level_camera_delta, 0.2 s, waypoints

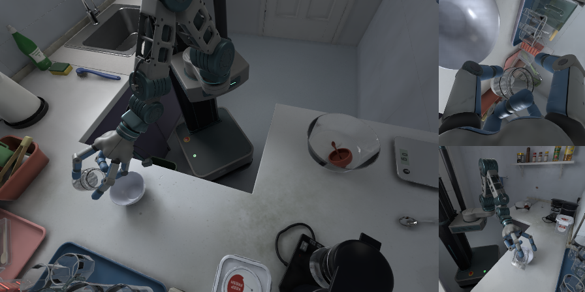R -408 516 225, -67 44 -60, -49 -87 -9, 59, tips 0 -36 156, 70 0 157, 0 41 159, 23 0 98. Camera 1450, -7 85 52, 100 8 0

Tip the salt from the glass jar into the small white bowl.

R500500500500500500485t500511497i500500500m500484496r500500500
